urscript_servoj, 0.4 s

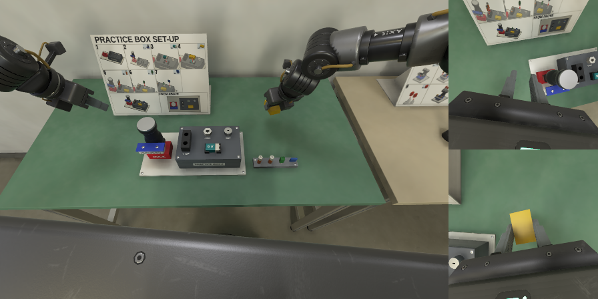R joints 102 20 -122 94 -47 -12 -36, 635 -135 116, 41 14 -90, 34 -94 1, 38. L joints 109 73 -99 127 -72 -6 -54, 482 401 229, 43 -13 -89, -30 -95 0, 27. Torso joints 760. Head 5 58. Camera 118 6 621, 52 4 -85, 8 -100 0
servoj([1.7741, 0.3415, -2.1280, 1.6480, -0.8150, -0.2135, -0.6366]) # right
rq_move(167) # right
servoj([1.9010, 1.2742, -1.7337, 2.2158, -1.2588, -0.1120, -0.9395]) # left
rq_move(191) # left
set_torso([0.760])
set_head([0.0805, 1.0179])

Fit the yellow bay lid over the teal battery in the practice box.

servoj([1.8449, 0.3098, -2.0811, 1.8215, -0.7259, -0.1008, -0.9635]) # right
rq_move(255) # right
servoj([1.9004, 1.2741, -1.7342, 2.2155, -1.2583, -0.1129, -0.9398]) # left
